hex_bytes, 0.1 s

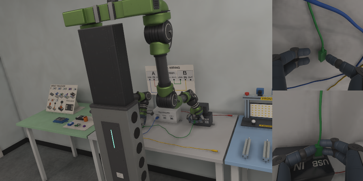R 320 792 1553, -12 97 23, -92 -20 33, 8, tips 0 -11 126, 12 12 129, -12 16 132. L -69 810 1660, -17 98 7, -22 3 -97, 32, tips 0 26 130, 12 -24 131, -12 -24 130. Base. Camera 1576, -4 29 95, 99 15 0

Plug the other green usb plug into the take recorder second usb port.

800800800800800800FFF8008008008008008008008008008168417FC800800800BE2800800800800800800800800800800800800
